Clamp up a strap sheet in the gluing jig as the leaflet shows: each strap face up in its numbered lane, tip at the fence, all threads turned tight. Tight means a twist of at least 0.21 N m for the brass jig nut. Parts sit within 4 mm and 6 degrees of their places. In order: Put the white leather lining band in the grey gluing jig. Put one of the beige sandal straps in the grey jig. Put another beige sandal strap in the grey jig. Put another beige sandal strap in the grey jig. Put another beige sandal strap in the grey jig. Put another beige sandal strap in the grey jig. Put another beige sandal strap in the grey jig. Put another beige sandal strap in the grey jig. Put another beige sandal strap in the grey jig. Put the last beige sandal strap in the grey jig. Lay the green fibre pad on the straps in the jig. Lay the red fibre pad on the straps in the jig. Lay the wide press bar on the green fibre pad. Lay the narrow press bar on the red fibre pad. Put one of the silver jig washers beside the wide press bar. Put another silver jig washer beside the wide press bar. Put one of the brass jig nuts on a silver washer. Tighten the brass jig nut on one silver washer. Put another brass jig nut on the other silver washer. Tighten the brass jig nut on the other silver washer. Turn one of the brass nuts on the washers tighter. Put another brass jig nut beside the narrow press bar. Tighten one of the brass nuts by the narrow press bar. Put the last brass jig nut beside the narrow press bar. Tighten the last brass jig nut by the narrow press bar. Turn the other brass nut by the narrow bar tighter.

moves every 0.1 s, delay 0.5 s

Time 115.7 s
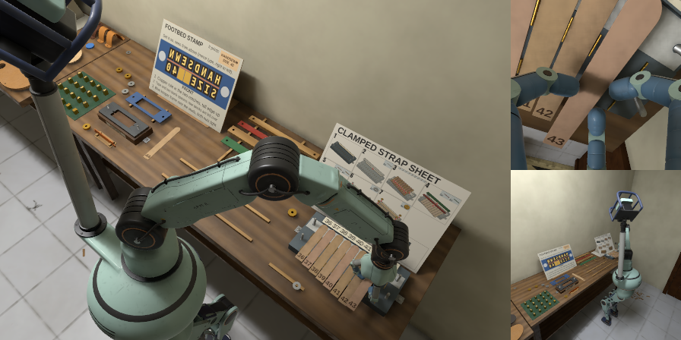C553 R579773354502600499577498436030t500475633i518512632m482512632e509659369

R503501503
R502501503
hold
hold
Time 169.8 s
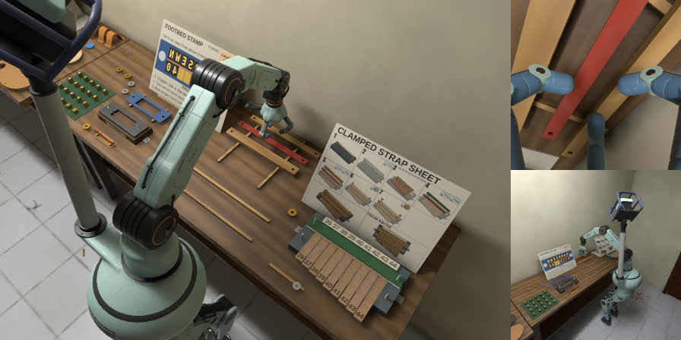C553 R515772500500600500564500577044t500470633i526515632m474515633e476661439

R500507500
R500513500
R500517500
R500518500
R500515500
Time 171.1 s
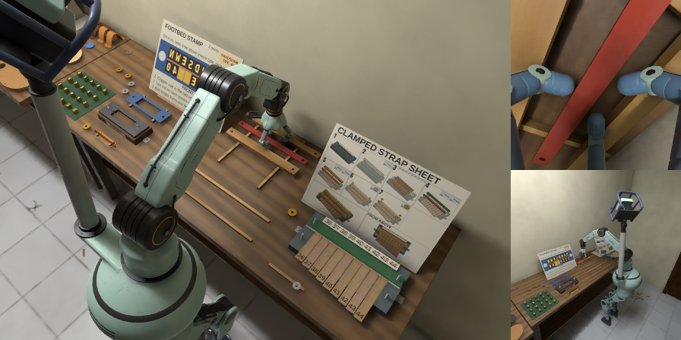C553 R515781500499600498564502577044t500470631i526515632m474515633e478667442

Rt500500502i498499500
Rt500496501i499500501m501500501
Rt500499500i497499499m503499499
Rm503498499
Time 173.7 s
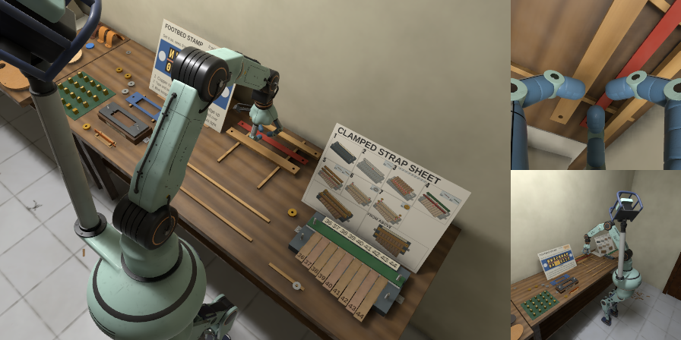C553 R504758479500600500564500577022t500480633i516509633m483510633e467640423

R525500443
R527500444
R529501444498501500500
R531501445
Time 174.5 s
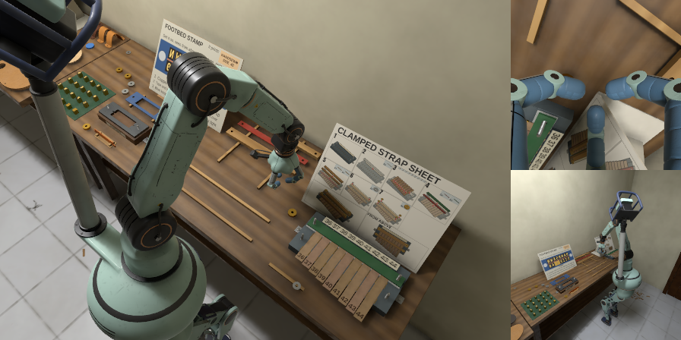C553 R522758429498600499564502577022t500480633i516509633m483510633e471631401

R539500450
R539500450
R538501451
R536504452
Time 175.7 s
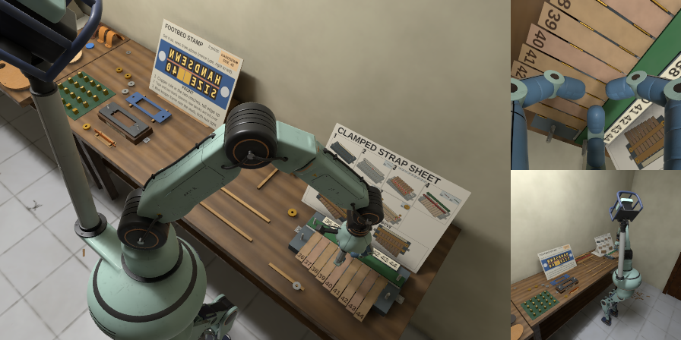C553 R563763371497600498564503576022t500480633i516509633m483510633e497645379

hold
hold
hold
hold
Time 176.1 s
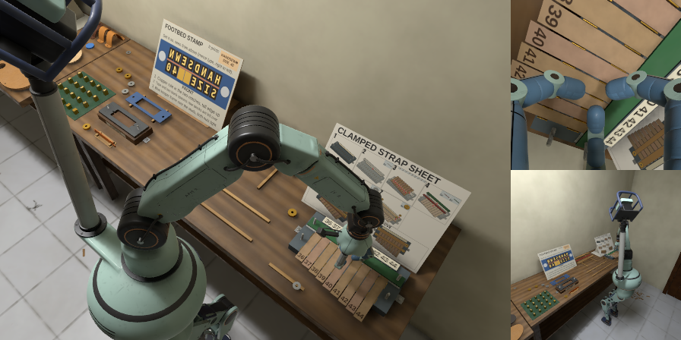C553 R563764371497600497564504576022t500480633i516509633m483510633e498646379

R497496505t500498500i503502500m498501500
R492492513
R483492527t500498500
R474496539
R470499547
R469500549501500500500
R468500549
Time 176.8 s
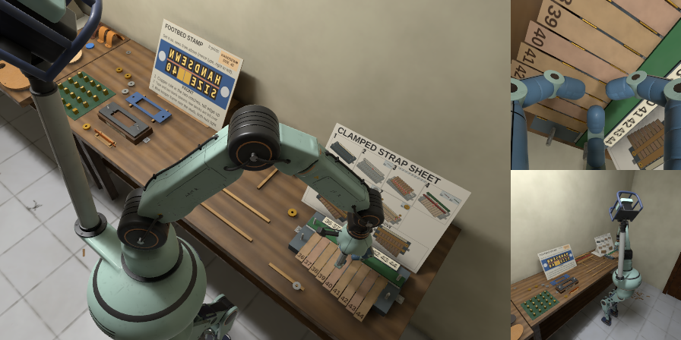C553 R562763372498600497564504576024t500479633i517510633m483510633e496644381

R468500550501500500500
R468500551
R468500551501500500500
R471500551
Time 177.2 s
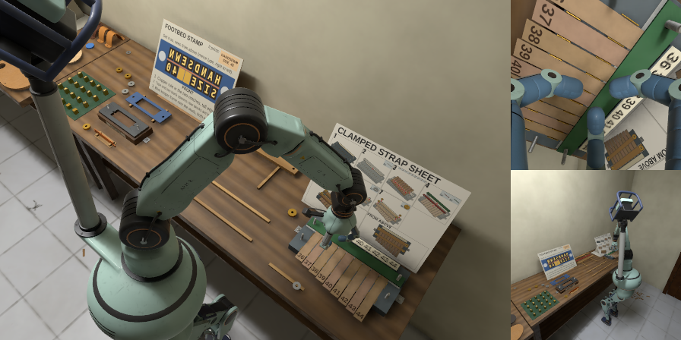C553 R551761390498600497564504576028t500478633i519511633m481511633e488638389

R474500552
R477500555
R481500557502499500500
R485500558
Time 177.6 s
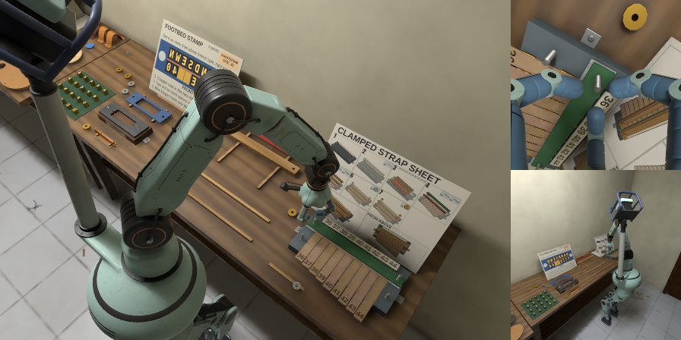C553 R537761412499600497564503576028t500478633i519511633m481511633e479635398

R488500557
R490500558
R491500559
R492500559502500500500
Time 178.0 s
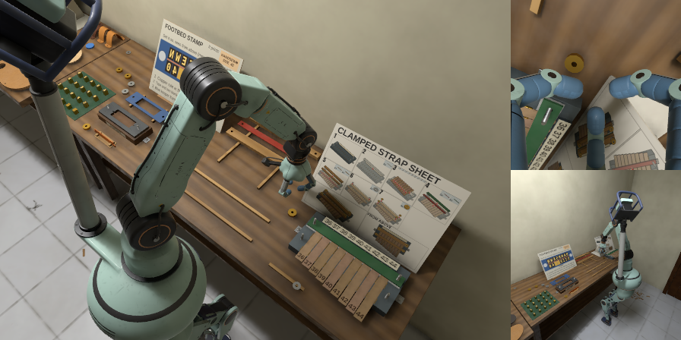C553 R526761435499600497564503577028t500478633i519511633m481511633e475635407

R492500559
R492502558
R492507557
R493518549
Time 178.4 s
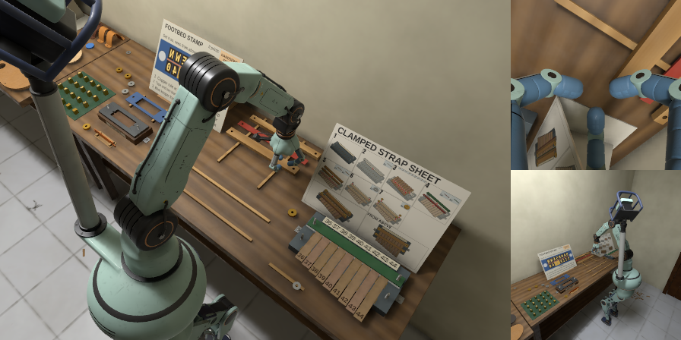C553 R521761461500600498564502577028t500478633i519511633m481511633e474641418

R495527538
R498528521
R500523506502500499500
R500512499
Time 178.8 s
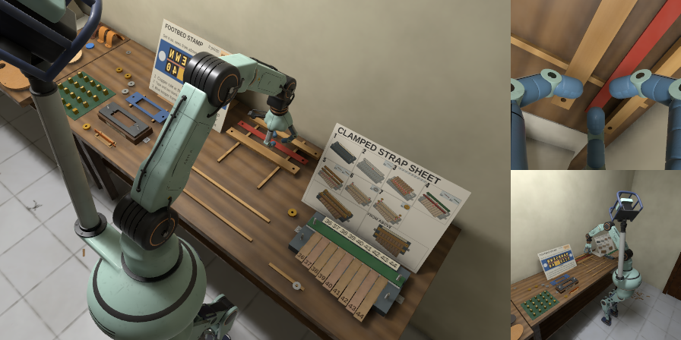C553 R517762486500600499564501577028t500478633i519511633m481511633e474652431

R500504499
hold
hold
R500508499
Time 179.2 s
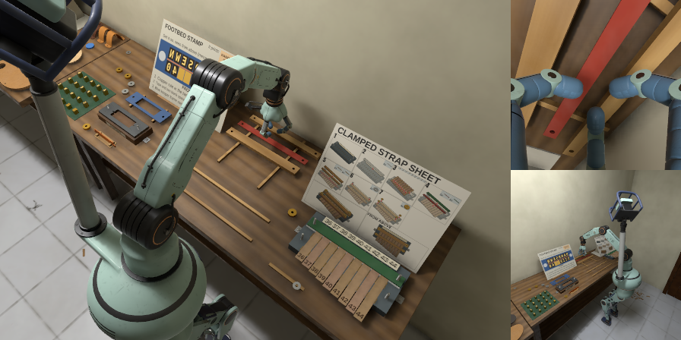C553 R515772500500600499564501577028t500478633i519511633m481511633e476662439

R500515498
R500515499
R500512500
R501508502
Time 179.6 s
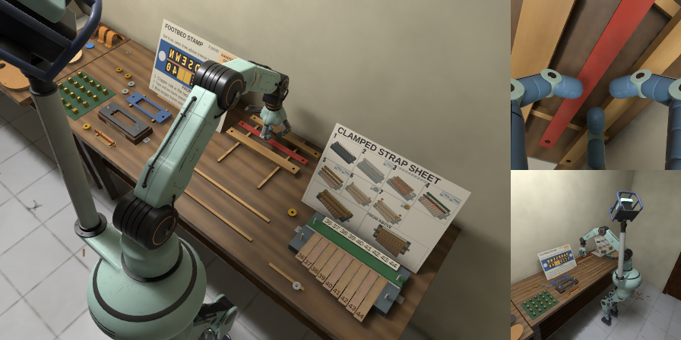C553 R515774500500600500564500577028t500478633i519511633m481511633e476662439

R503504503
R504501505
R504500505
R503501503
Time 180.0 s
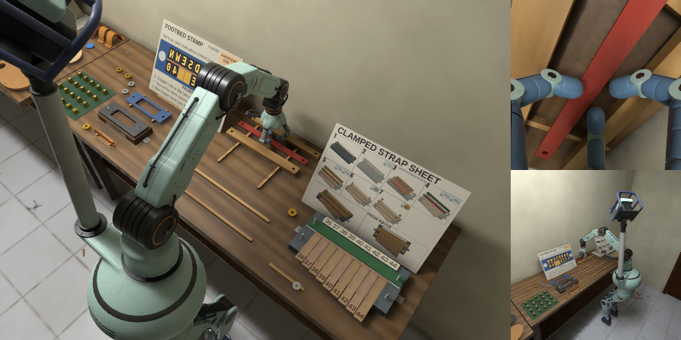C553 R515780499500600500564500577028t500478633i519511633m481511633e477665441

hold
hold
R500500500m499501500
Rt500495500i505503500m494504500
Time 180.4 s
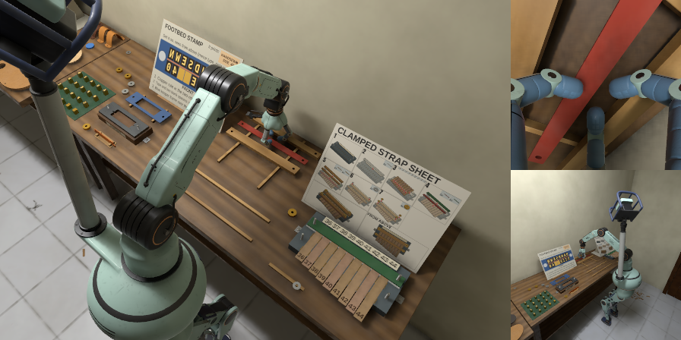C553 R516781501500600500564500577028t500478633i519511633m481510633e478668442

R498500498t500492500i507504500m491506500
R496500496m490507500
R496500495m495503500
R496501495m499500500
R496501495m502499500
R496501495m502499500
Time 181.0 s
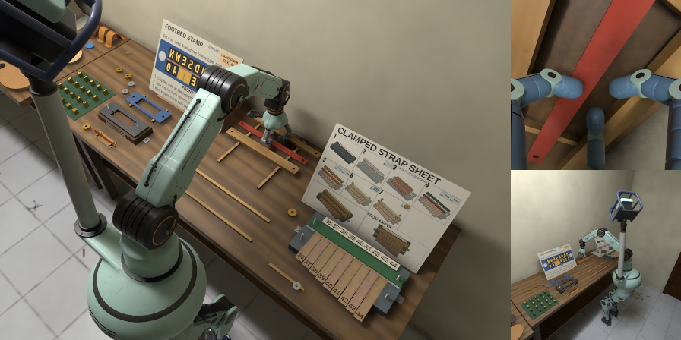C553 R517781501501600500564500577032t500476633i521512633m479512632e478667442

R497501496
Rt500498501
R501501501
R502501503
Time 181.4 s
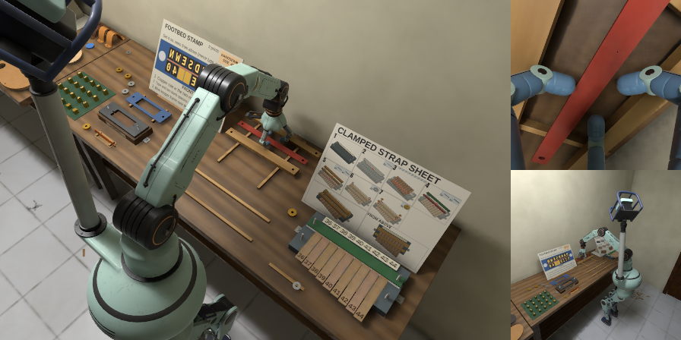C553 R515781499500600500564500577045t500471632i526515633m472516632e477665441

R503500504t500499500
R503499504
Rt500501500
hold
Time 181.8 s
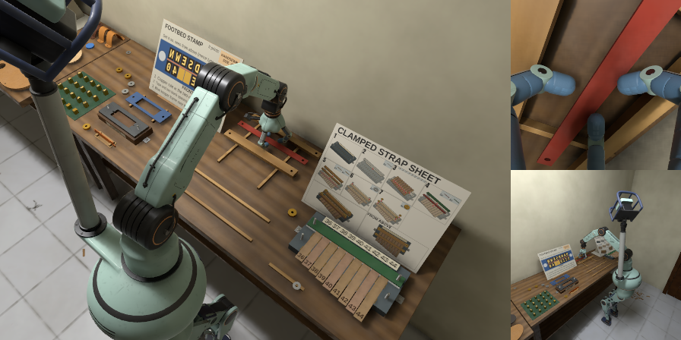C553 R514781498500600500564500577044t500470633i526515633m474515632e477665440

Rt500501500
hold
R500501500
R500502500
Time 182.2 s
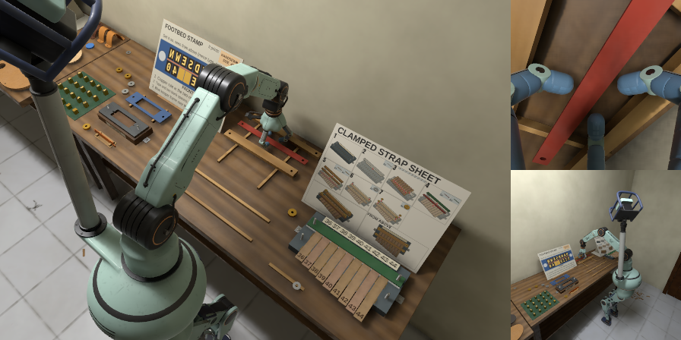C553 R515781500500600500564500577045t500469633i526515633m474515632e477666441

R500504500
R500504500
R500504500
R500503500
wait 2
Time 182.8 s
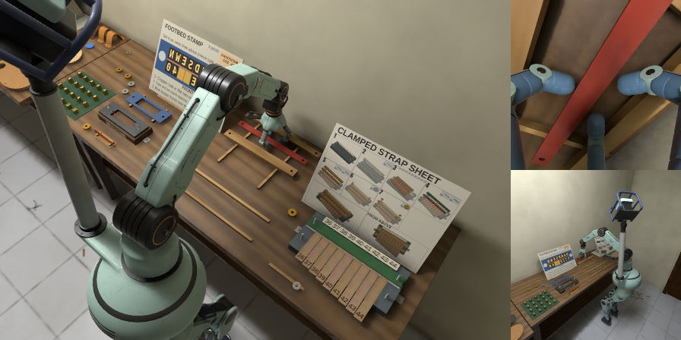C553 R515782500500600500564500577044t500470633i526515633m474515632e477666441

hold
Rt500506500i491495500m509495501
hold
Rt500506500i495497500m504497500
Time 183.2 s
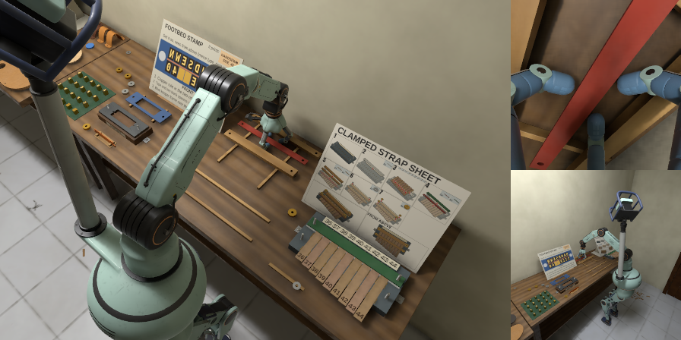C553 R515783500500600500564500577044t500470633i526515633m474515632e478667441

Rt500499499i498499499m502499499
Rt500501498i498498497m503498497
hold
Rt500503499i497498498
hold
Rm502498499
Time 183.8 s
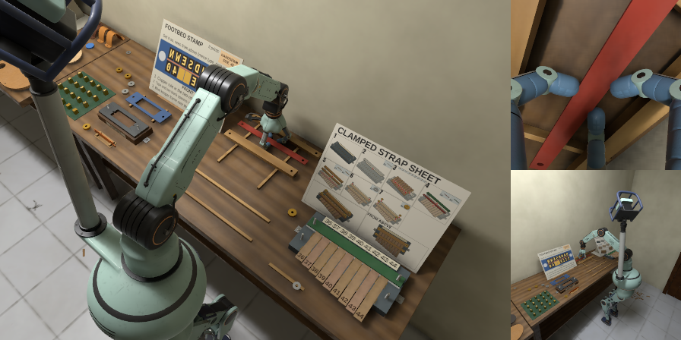C553 R515783500500600500564500577032t500475633i520512633m480512633e478667441

Ri498498500
Rt500503499
R500497500
R500493500
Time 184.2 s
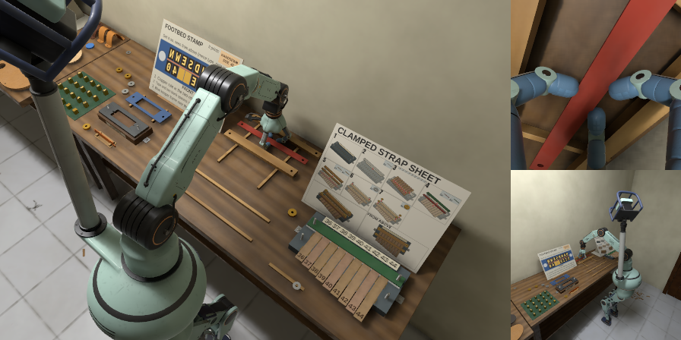C553 R515783500500600500564500577029t500474632i518511631m482511632e478667441

R500490500
R500489500
R500487500
R500484500
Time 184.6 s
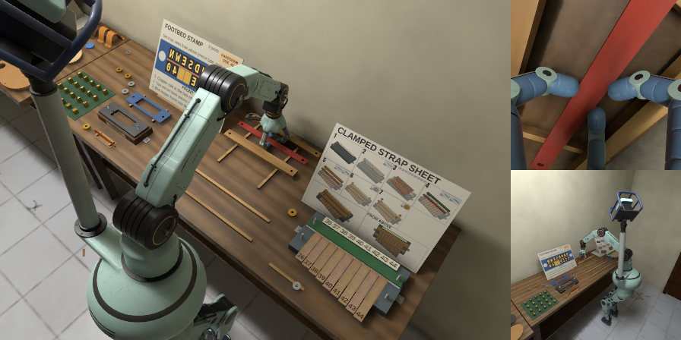C553 R515783500500600500564500577028t500475633i517511632m483511631e478667441

R499475499
R497461497
R489458487
R476468471
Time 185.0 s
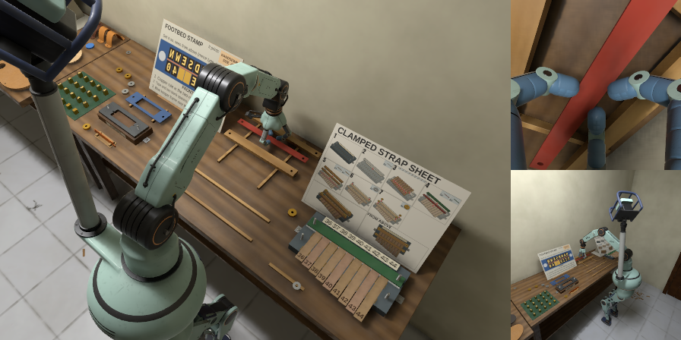C553 R515779500500600500564500577028t500475633i517511632m483511631e477664440

R472482457499500501500
R478492447
R491499442
R505501440
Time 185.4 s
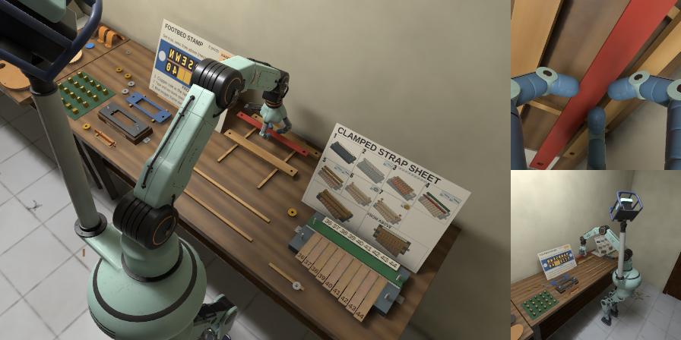C553 R514765499501600500564499577028t500475633i517511632m483511631e473654435

R515501440498500501500
R521500441
R525500443
R526500443
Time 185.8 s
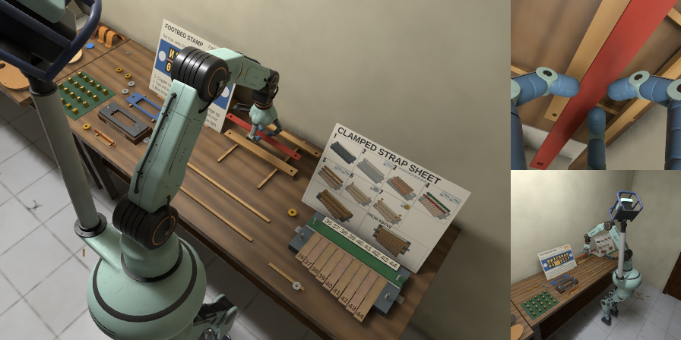C553 R504758479500600500564500577028t500475633i517511632m483511631e466639421

R527501443
R528501443498500500500
R529500446
R531500446
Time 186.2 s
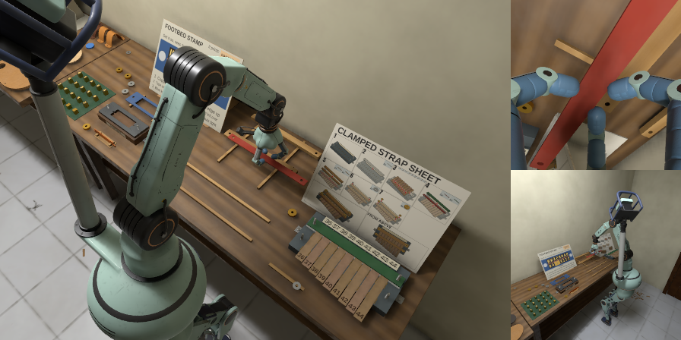C553 R511758453499600500564501577028t500475633i517511632m483511631e468633409

R534500446
R536500448498501500500
R537501448
R538501449
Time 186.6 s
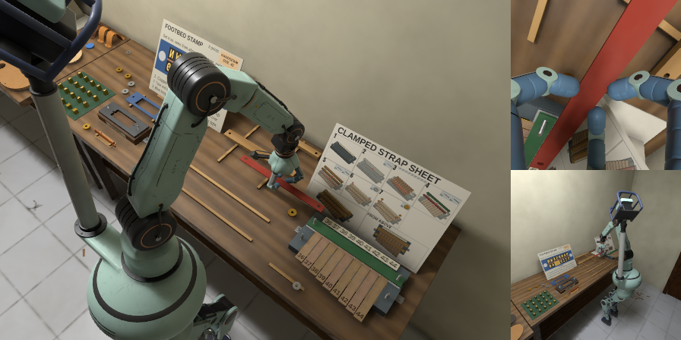C553 R523759428499600499564502577028t500475633i517511632m483511631e472631400

R538500450
R539500450498500500500
R538503451
R536507454
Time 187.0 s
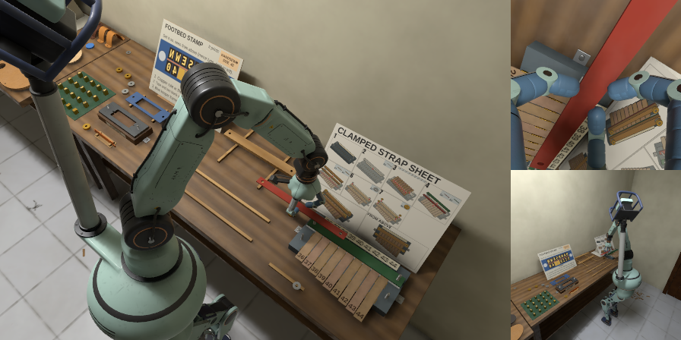C553 R537758405498600498564502576028t500475633i517511632m483511631e480634393

R528511463
R516516480
R506514493
R502507498
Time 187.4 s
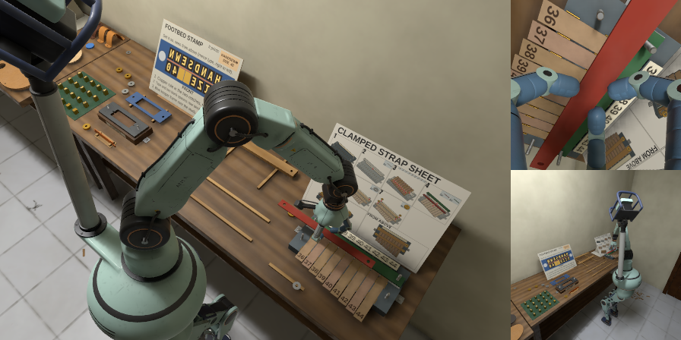C553 R553759384498600498564503576028t500475633i517511632m483511631e490639384

hold
hold
hold
hold
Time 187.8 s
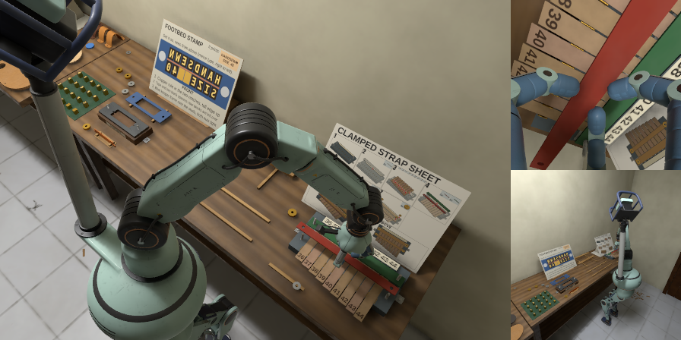C553 R563764371497600497564504576028t500475633i517511632m483511631e498646379

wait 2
R499505501501500499500
R499510501
R499511501501500499500
R500509501501500499500
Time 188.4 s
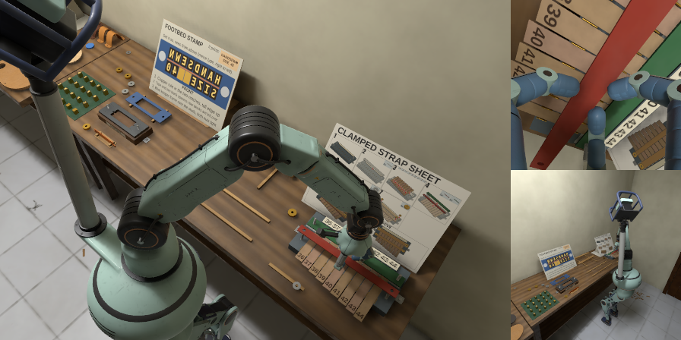C553 R563765371498600497564504576028t500475633i517511632m483511631e498646379

R500508500
R500508500
R500505500
hold
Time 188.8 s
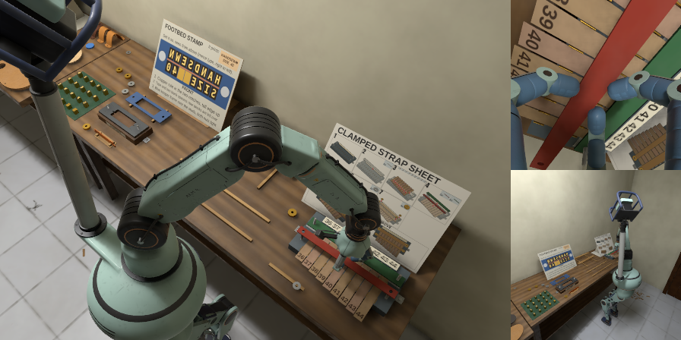C553 R563768371499600498564502576028t500475633i517511632m483511631e499647379

hold
R500505500
R500510500
R500512500
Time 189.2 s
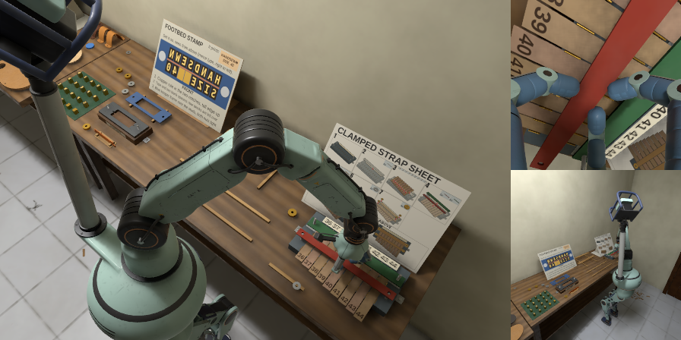C553 R563771371500600499564501576028t500475633i517511632m483511631e500648379

R500511500
R500509500
R500506500
R500503500
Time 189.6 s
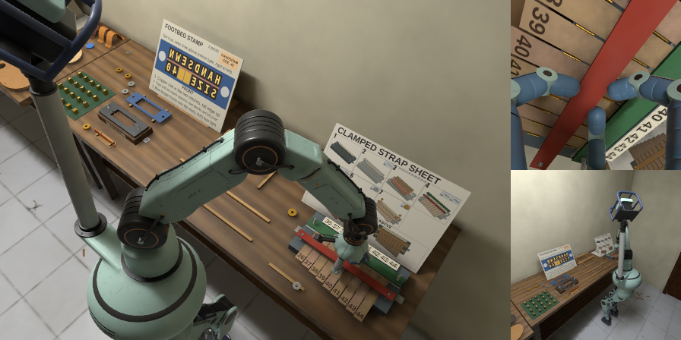C553 R563773371500600499564501576028t500475633i517511632m483511631e501649379

hold
hold
R500501500t500502499i500499500
Rt500500499i503501500m497501500
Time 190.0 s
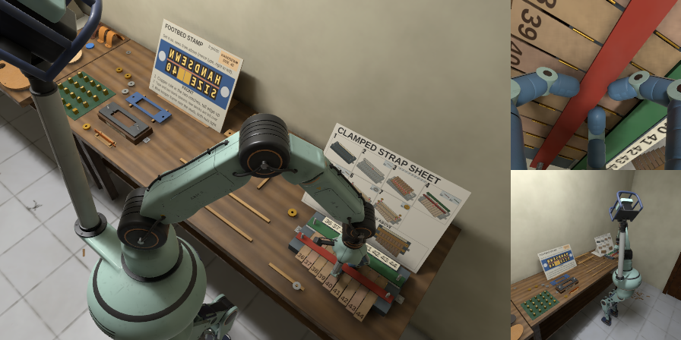C553 R563777371500600499564501576028t500475633i517511632m483511631e503651379

Rt500497500i507503501m493503501
Rt500497500i508504501m492504501
Rt500497500i508504502m492504501
Ri507503502m494503502
Ri502501501m498501501
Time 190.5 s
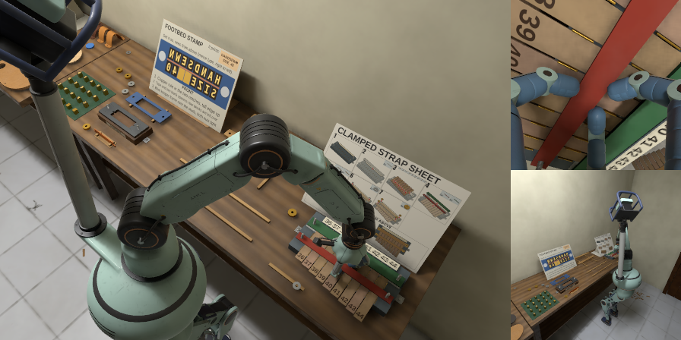C553 R563777371500600499564501576028t500474633i517511631m483511631e503651379

hold
hold
Rm501499500
hold
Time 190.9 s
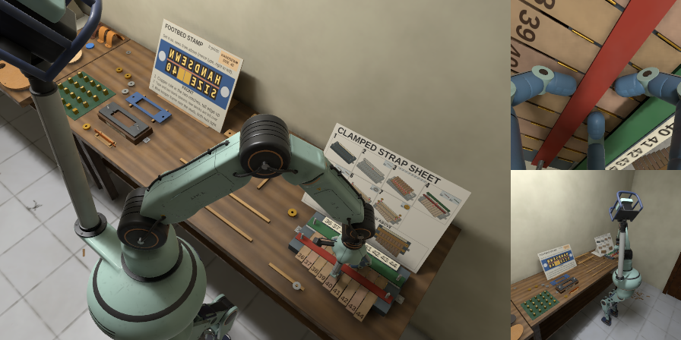C553 R563778371500600499564501576042t500471632i524514632m475515632e503652379

hold
R500493500t500495504i509505507m493504506
R499484500t500494505i511506508
R498473502i507504505
R496466507i501501501
R485471523i498499499
R473481540
R468490548
